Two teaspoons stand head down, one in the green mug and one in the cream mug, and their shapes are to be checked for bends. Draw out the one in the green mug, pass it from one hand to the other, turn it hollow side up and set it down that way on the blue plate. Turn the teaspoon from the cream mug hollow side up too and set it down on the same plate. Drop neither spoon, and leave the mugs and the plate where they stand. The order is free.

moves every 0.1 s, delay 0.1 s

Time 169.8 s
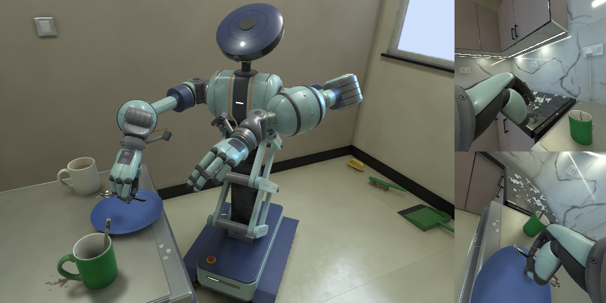C529 R431629416489599494488493401000t518536606i519553608m507545564r490543557e417609521 L478595387437566460505555583027t515474624i523433625m506432625r490460566e580571474

R501515503
R500505503500499500500
hold
hold
hold
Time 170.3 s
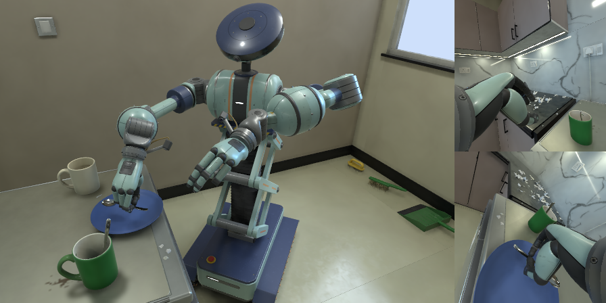C529 R431634416489599494489493401000t518536606i519553608m507545564r490543557e417611521 L478595387437566460505555583027t515474624i523433625m506432625r490460566e580571474

L501500502
hold
L501501503
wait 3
R501505502498499500500
R502511502497498500500
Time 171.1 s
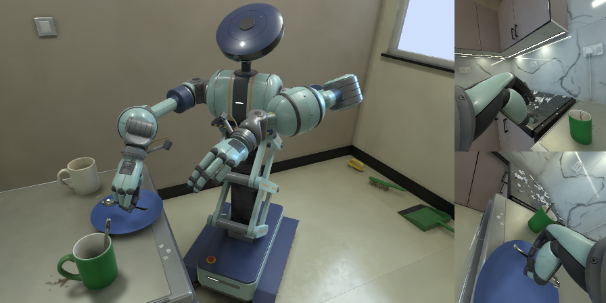C529 R431634416489599494489493401000t518536606i519553608m507545564r490543557e417611521 L478595388437566460505555583027t515474624i523433625m506432625r490460566e581571474

R501515503497497500500e499510502 L501500502
R501515503496497499500
R501514503496497499500
R502513503497497499500
R501507502
